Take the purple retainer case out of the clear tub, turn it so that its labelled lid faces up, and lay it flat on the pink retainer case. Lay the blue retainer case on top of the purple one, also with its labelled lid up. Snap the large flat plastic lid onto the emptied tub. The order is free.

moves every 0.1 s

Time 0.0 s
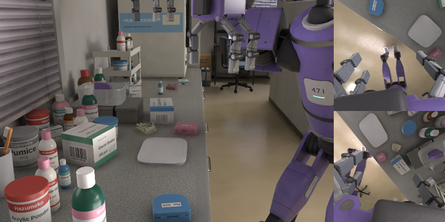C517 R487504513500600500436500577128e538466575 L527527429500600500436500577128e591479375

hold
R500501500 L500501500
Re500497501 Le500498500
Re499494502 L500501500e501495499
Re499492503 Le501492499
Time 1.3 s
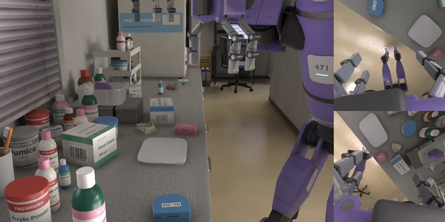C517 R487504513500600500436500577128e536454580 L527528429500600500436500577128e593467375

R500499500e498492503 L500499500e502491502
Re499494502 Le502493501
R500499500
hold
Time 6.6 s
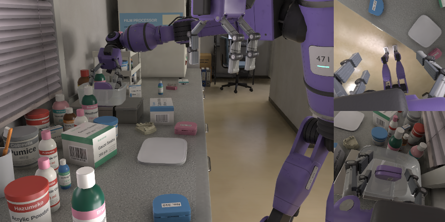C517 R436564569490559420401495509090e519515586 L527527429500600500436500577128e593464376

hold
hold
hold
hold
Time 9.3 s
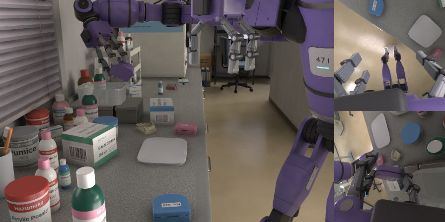C517 R454543536550578462444562555068e507498573 L527527428500600500436500577128e593465376

R536513471525509477500e494492490
R543520475526510480500e498493497
R548525477527510485500e504493505
R552534483526510489500e506495509
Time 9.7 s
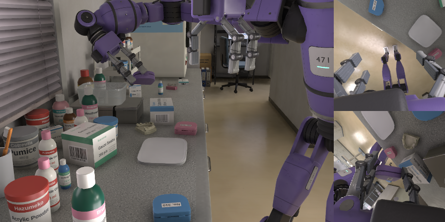C517 R473552525566573486469545584068e506495571 L527527429500600500436500577128e593464376

R552535487523510494500e508492510
R552537492521509498500e509491511
R551539495520508501500e508491509
R547538497518508503500
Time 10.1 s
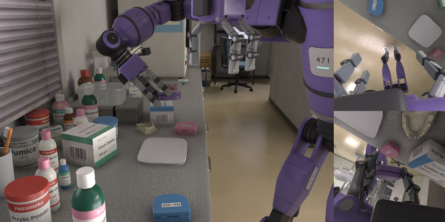C517 R496569522567574502481515597068e509491575 L528527429500600500436500577128e593465376

R541533498515508504500
R531525499510506503500
R519516499506503502500
R509508499
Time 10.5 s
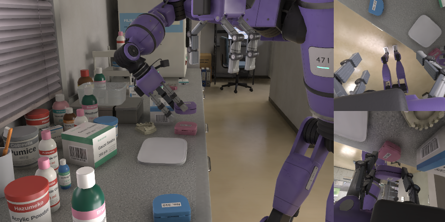C517 R507578521564577509487499599068e510491576 L528527429500600500436500577128e593465376

R503503499500501500500
R500500500
hold
R500500500
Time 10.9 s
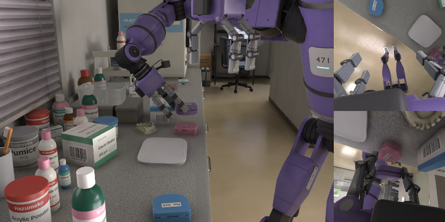C517 R507579521564577508488500599068e511490577 L528527429500600500436500577128e593465376

R500505500
R500510500
R500517499
R499521499
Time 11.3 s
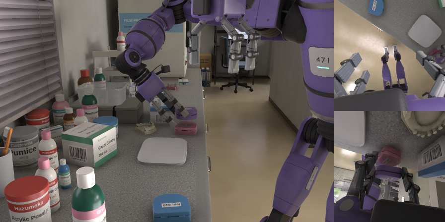C517 R507584521564576508488500599068e510494576 L527527429500600500436500577128e593465376

R500519500
R500513500
R500508500
R500504500
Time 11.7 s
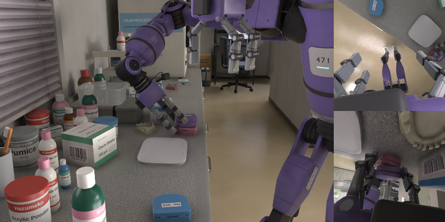C517 R507589521564577508488500599068e509499576 L528527429500600500436500577128e593465376

hold
R500500500501500500518
R500500500
hold
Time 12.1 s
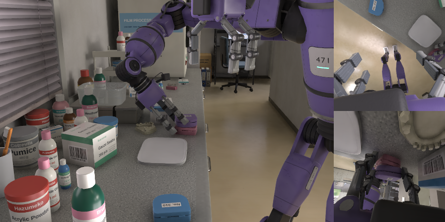C517 R507590521564576509488499599069e509499575 L527527429500600500436500577128e593465376

hold
hold
hold
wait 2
R500494500 L497507496501496500494
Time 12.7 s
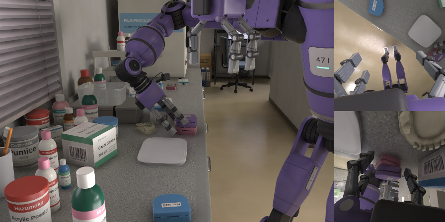C517 R507590521564576509488499599086e509499575 L527527429500600500436500577128e593465376

R500487500 L493515491501492500480
R498475501499500502500 L486527482502486500500
R496465502499500503500 L481538475503480500475
R490457506499500507500 L477545469504476500500e496525494
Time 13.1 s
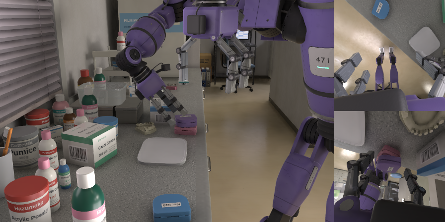C517 R506579522562578508488500599086e511490577 L522538422500600503422498562123e592472374

R483454509499500512500 L475548466504474499500e493525497
R474455515498501518500 L474548466504473499500
R465460519497501522500 L474549467503473499500
R458466523497500523500 L475551468503473499500
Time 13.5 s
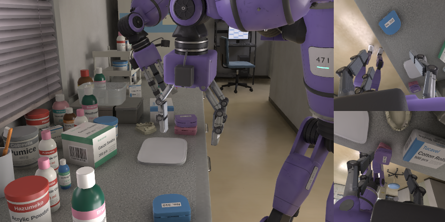C517 R496560528539592505489500599086e522464578 L511559407500600510404498526103e589484373

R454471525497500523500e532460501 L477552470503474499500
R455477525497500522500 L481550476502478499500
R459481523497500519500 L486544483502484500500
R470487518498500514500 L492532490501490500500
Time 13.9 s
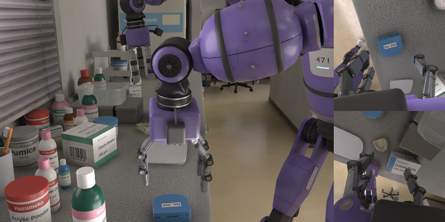C517 R476550538508600500489501599086e534450579 L502581396500599514400501494103e584499376

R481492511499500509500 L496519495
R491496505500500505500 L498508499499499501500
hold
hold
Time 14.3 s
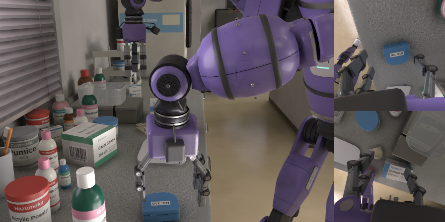C517 R471547541499600499489501599086e537448579 L501586395499599514401500490103e583502377

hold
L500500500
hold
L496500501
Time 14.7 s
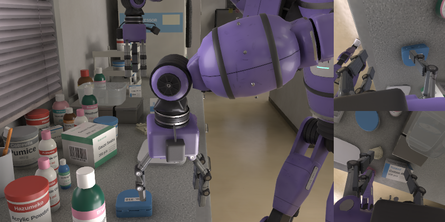C517 R471547541499600499489500599086e537448579 L501586395499599514401500490103e583502376

L490500503
L480500507500502500500
L470500509500503500500
L469500509500503500500
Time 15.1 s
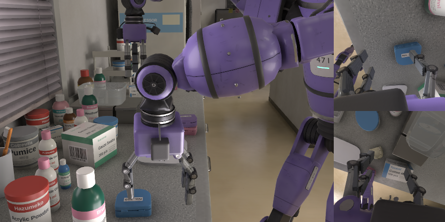C517 R471547541499600500489500599086e537448579 L493586398499599515400500492103e575504384

L476500507
L486500505
hold
L499500500
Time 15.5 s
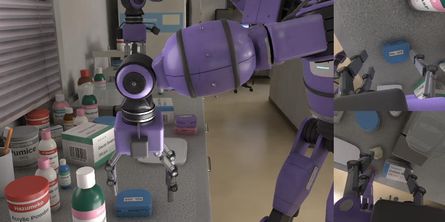C517 R471547541499600500489500599086e537448579 L486586400499599515400500494103e569506392

hold
hold
L494502501500501500500
L489505502
